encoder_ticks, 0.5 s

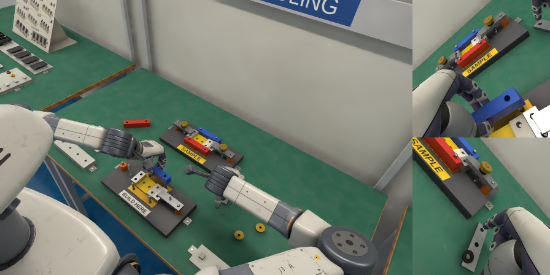R joints 79 50 -99 117 37 -67 80, 531 -174 46, 0 -1 -100, 100 2 0, 67, tips 15 -9 124, 15 101 125, 6 43 74, -10 40 66, -21 39 60. L joints 72 37 -85 123 40 -80 72, 486 58 92, 0 0 -100, -97 26 0, 17, tips 15 -31 124, 24 -62 126, 6 -63 126, -10 -42 56, -22 -41 51. Torso joints 664. Base. Camera -2 -305 832, 66 25 -70, 40 -92 4
2944,2620,917,3381,2474,1285,2957,67,15,-9,124,15,101,125,6,43,74,-10,40,66,-21,39,60,2864,2474,1083,3445,2501,1139,2862,17,15,-31,124,24,-62,126,6,-63,126,-10,-42,56,-22,-41,51,664,0,0,2048

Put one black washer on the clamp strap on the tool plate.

2929,2619,915,3374,2459,1297,2964,31,15,16,108,16,77,108,6,43,74,-10,41,65,-21,39,60,2840,2478,1071,3442,2457,1159,2874,2,17,-48,119,22,-53,123,6,-53,122,-10,-42,56,-22,-41,51,664,0,0,2048
